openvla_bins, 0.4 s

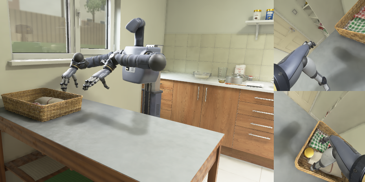R -457 -23 1432, 1 96 28, -55 24 -80, 93, tips 15 -7 124, 24 100 126, 6 101 126, -10 40 66, -21 39 59. L -241 -3 1241, -11 98 15, 72 -3 70, 96, tips 15 36 106, 21 -130 107, 4 -130 108, -13 -131 104, -30 -124 84. Base. Camera 463, 4 -98 -21

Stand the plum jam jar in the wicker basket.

129 104 151 123 138 134 255 128 128 128 128 130 127 128 128 128 128 128 128 128 128 128 128 128 128 128 128 128 255 128 128 128 128 128 128 128 128 128 128 128 128 128 128 128 128 128 128
